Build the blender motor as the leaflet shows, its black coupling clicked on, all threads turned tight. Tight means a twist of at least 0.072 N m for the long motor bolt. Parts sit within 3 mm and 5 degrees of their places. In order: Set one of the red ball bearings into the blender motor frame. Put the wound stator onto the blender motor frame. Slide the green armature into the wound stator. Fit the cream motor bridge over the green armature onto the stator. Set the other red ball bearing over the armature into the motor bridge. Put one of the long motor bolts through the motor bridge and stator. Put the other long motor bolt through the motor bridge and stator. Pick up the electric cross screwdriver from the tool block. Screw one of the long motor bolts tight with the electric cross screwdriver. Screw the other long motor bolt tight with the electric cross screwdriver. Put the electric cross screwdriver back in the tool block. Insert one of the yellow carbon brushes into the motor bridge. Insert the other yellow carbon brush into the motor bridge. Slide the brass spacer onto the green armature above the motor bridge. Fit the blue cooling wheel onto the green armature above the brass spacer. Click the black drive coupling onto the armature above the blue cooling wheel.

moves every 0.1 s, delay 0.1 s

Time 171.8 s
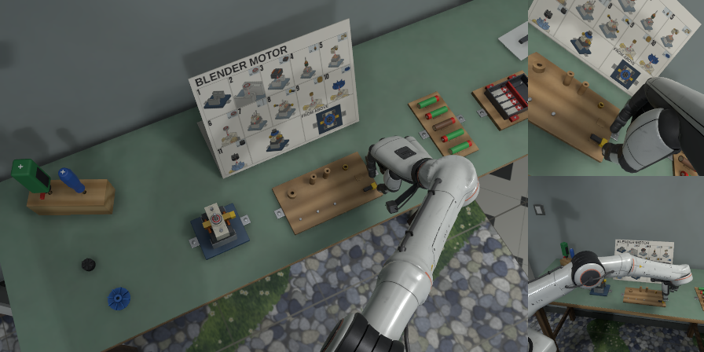C567 R577768361499600500459500591008t521545677i522588678m509562605r486557594l469555584e538673252

R499516499
R499517499
R499512499
R499506499
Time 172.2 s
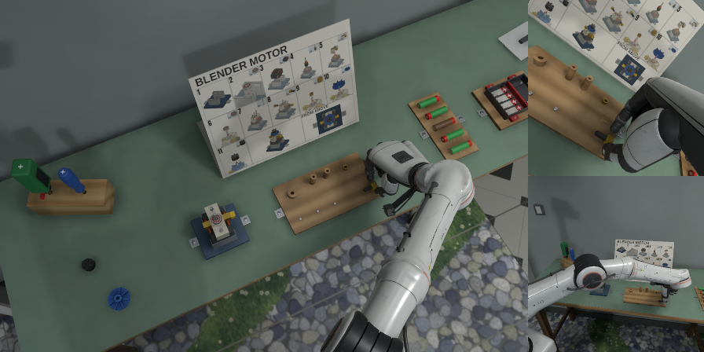C567 R577774361499600500459500591008t521545677i522588678m509562605r486557594l469555584e539676253

hold
hold
Rt500504500i500497500
Rt500506500i500495500
Rt500506500i500495500
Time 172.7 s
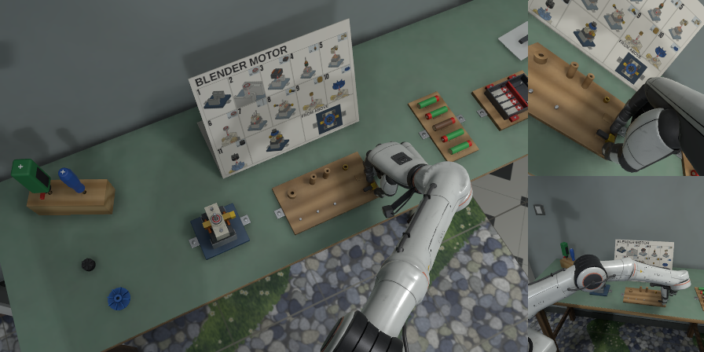C567 R577776361499600500459500591006t521547677i522586678m509562605r486557594l469555584e539677253

Rt500506500i500494500
Rt500501500i500499500
Rt500505498i501495498m500500499r500500499
Rt501510496i502490496m500500496r500500496l501501497
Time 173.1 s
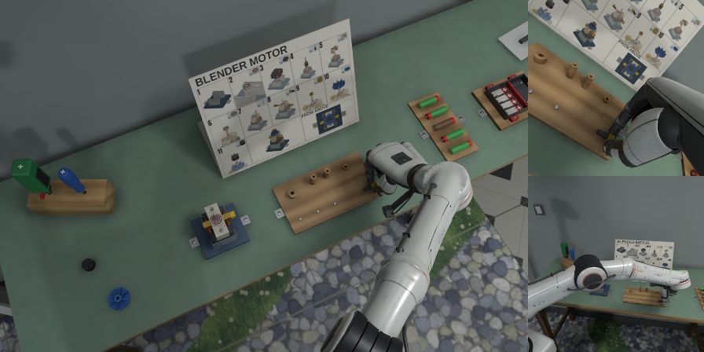C567 R577776361499600500459500591001t521550678i522583679m509562605r486557594l469555584e539677253

Rt501514495i502487495l501501496
Rt501513496i502488496m500500495r500500496
Rm500500495r500500496l501501496
Rr500500496
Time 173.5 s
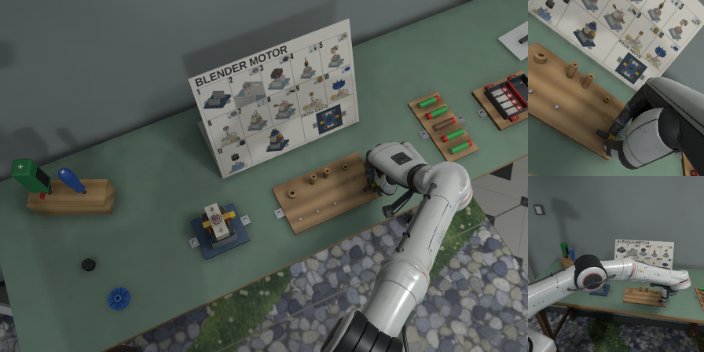C567 R577776361499600500459500591000t521551676i523581678m509562600r486557589l470556580e539677253

Rm500500496r500501496l501501497
Rm500500496r500501496l500501497
R500497499
R499488498500499499500m500500496r499501496l500501497
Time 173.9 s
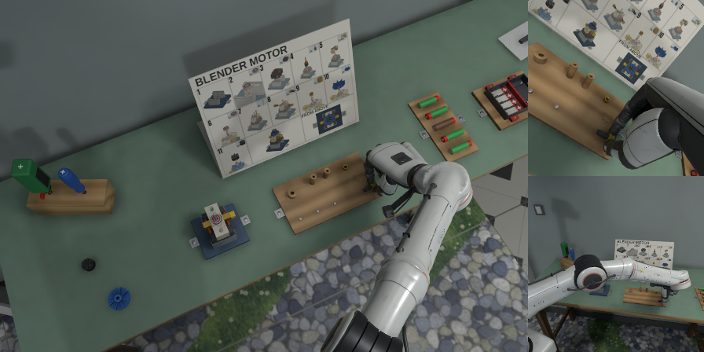C567 R577776361499600500459500591000t521551676i523581678m509563595r486558584l470558576e539677253

R497477495500498499500m500500496l500501497
R490469486499492498500
R482469477497486496500t502512496m500501497r500502498l500501498
R475473476497483496500
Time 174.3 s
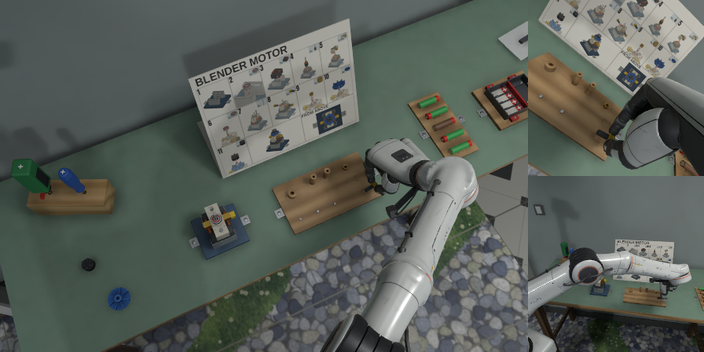C567 R574766357502600499451502587000t521551676i523581678m509563591r486559581l469559573e537670251

R471478477497482497500
R470484479496482497500
R469486481496482497500
R469488483496481498500
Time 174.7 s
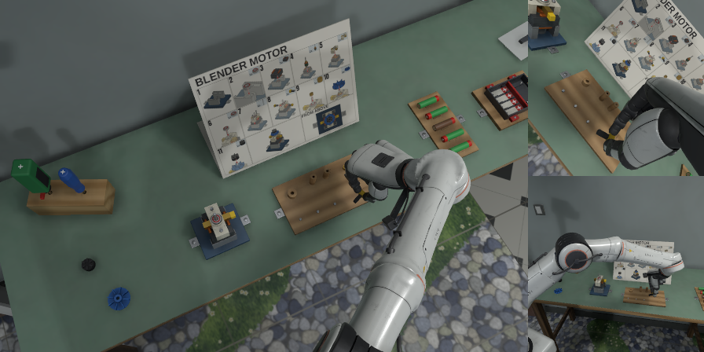C567 R563757348509600497430508571000t522552676i523581678m509564589r486560580l469560572e531658247

R470489483497481498500
R471492484497481498500
R471493485497481499500
R471493487497481499500
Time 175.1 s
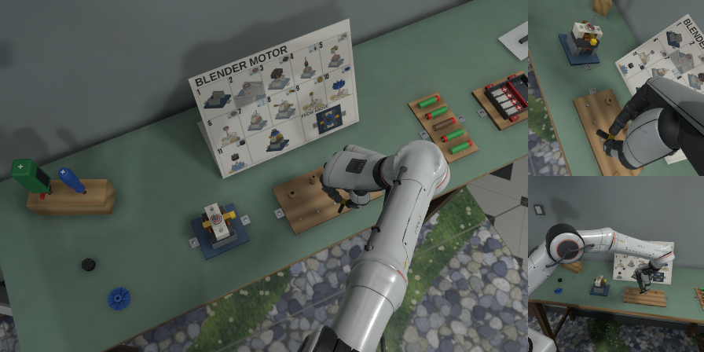C567 R552753342514599497415513551000t522552676i523581678m509564589r486560580l469560572e525651246

R472494487498482499500
R472494487498481499500
R474496487497481499500
R474496489498481499500
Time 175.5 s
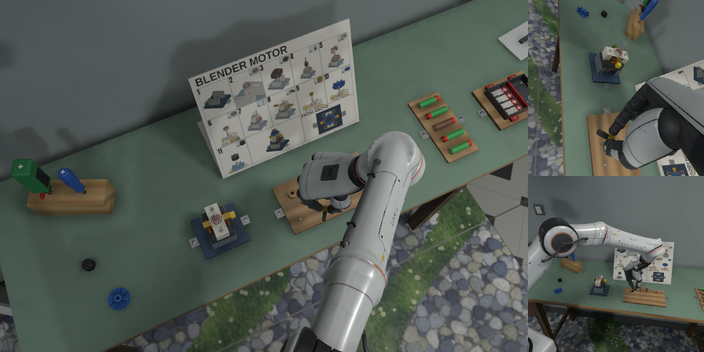C567 R538750336517599500404517521000t522552676i523581678m509564589r486560580l469560572e519647246

R474496489498481500500
R474496489497482500500
R474497489498482500500
R475497490498481500500
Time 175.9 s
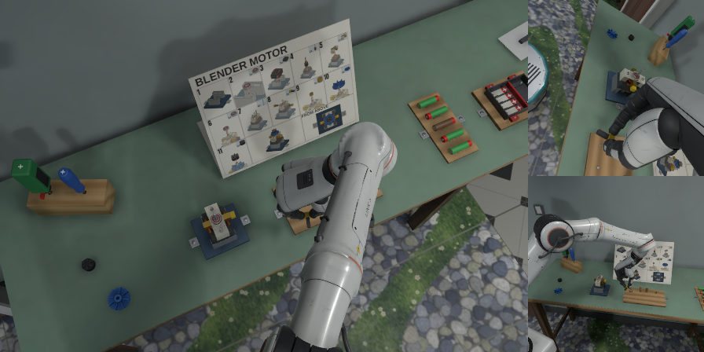C567 R527749331518598502402518493000t522552676i523581678m509564589r486560580l469560572e514645246

R475497490498481500500
R475498490497481501500
R476498490497482501500
R476498491498482501500
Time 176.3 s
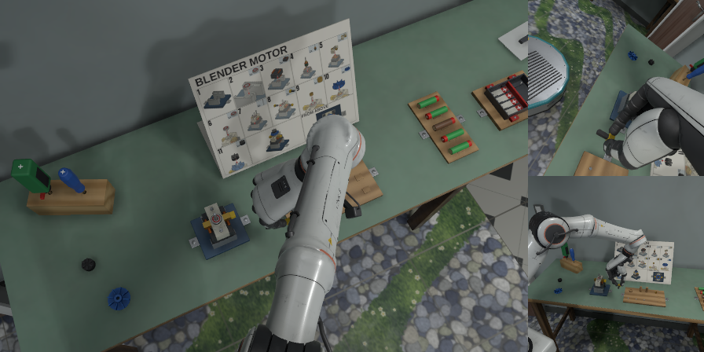C567 R517748327517598505408518465000t522552676i523581678m509564589r486560580l469560572e508644247

R476498491498482501500
R476498491498482501500
R477498492497482501500
R477499492497481501500
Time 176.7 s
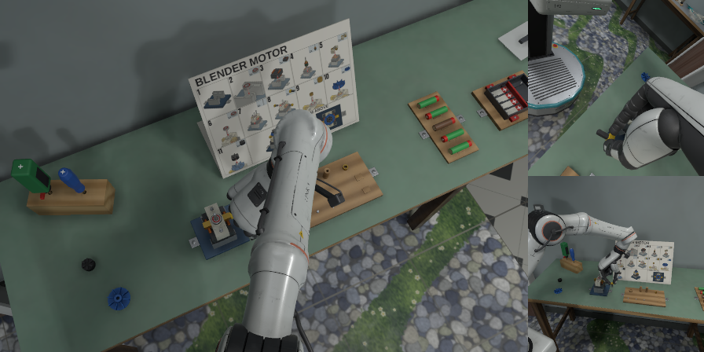C567 R506747324514599507422516440000t522552676i523581678m509564589r486560580l469560572e502643247

R477500492497482501500
R476499492497482501500
R476499493497482501500
R476500493497482501500
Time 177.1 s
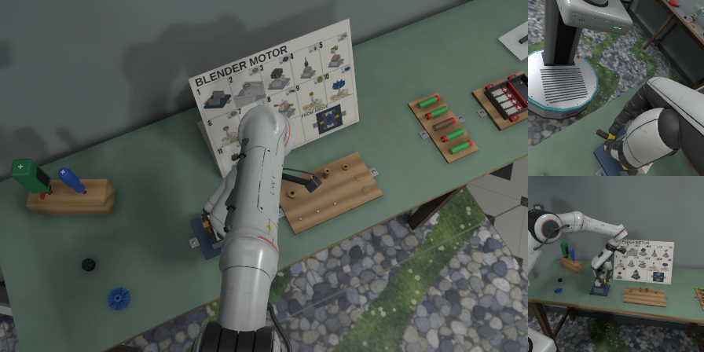C567 R495747321511599507442512420000t522552676i523581678m509564589r486560580l469560572e496644249

R476500494497482501500
R476500494497482502500
R475501494497482502500
R476501495497482501500
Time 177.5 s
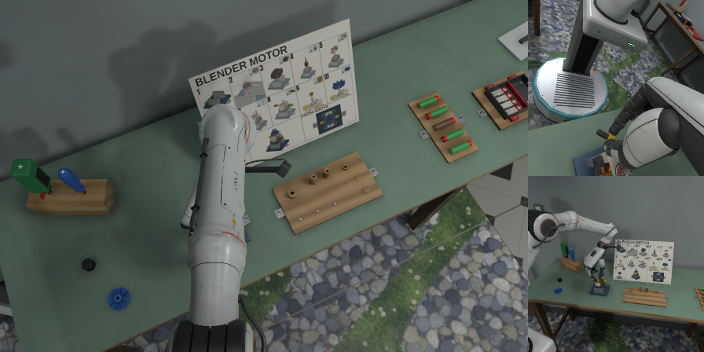C567 R484747318507600506467508406000t522552676i523581678m509564589r486560580l469560572e489645250

R475501495497482501500
R474502496497482501500
R474503496497482501500
R473504498497482501500
